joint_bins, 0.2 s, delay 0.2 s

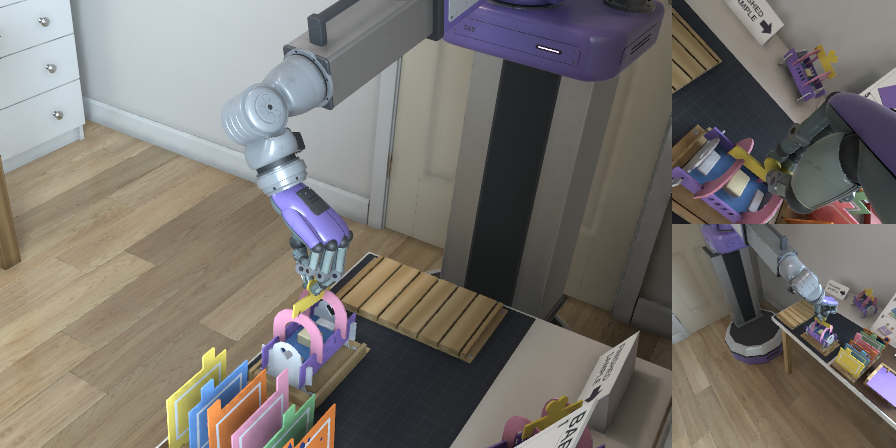R joints 3 78 217 37 -79 -110, 736 67 861, 15 -1 -99, -11 99 -2, 1, tips 15 38 122, 24 55 121, 7 54 123, -8 31 75, -18 31 68. Torso joints 705. Camera 1427 553 1494, -70 -47 -54, -58 81 5

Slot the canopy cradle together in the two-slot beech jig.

127 128 138 126 120 135 0 128 128 128 128 128 128 128 128 128 128 128 128 128 128 128 128
